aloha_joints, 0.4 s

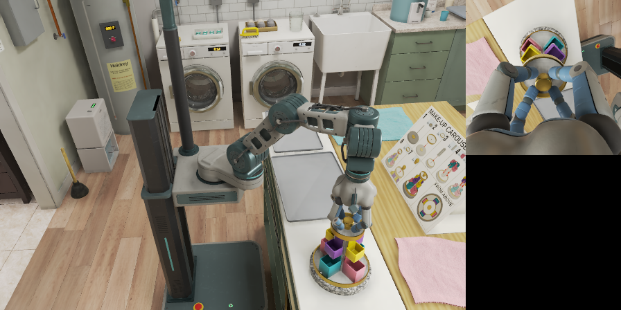R joints 41 2 31 59 62 90 141, 443 -437 216, 0 0 -100, -42 91 0, 34, tips 0 -25 158, 26 0 157, 0 27 157, -27 0 157. Torso joints 583. Base. Camera 147 -1126 961, -1 81 -59, 100 -3 -5
[0.713, 0.032, 0.535, 1.036, 1.078, 1.567, 2.455, 0.21, 0.000, -0.025, 0.158, 0.026, 0.000, 0.157, 0.000, 0.027, 0.157, -0.027, 0.000, 0.157, 0.583, 0.000, 0.000, 0.000]

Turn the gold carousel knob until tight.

[0.767, -0.047, 0.538, 1.031, 1.112, 1.568, 1.541, 0.25, 0.000, -0.030, 0.158, 0.029, 0.000, 0.157, 0.000, 0.029, 0.157, -0.029, 0.000, 0.157, 0.583, 0.000, 0.000, 0.000]
